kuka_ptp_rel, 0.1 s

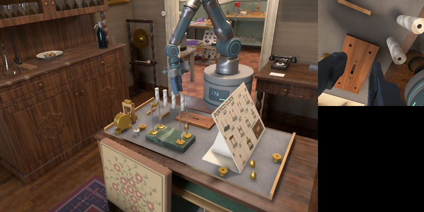R joints 27 26 123 15 38 -133, 418 -155 188, -2 19 -98, -100 -7 1, 39. Torso joints 299. Base. Camera 1615 580 796, -71 -54 -45, -58 81 -6

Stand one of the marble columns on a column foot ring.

PTP_REL {A1 2.52, A2 0.52, A3 1.30, A4 1.62, A5 -0.25, A6 -3.58}
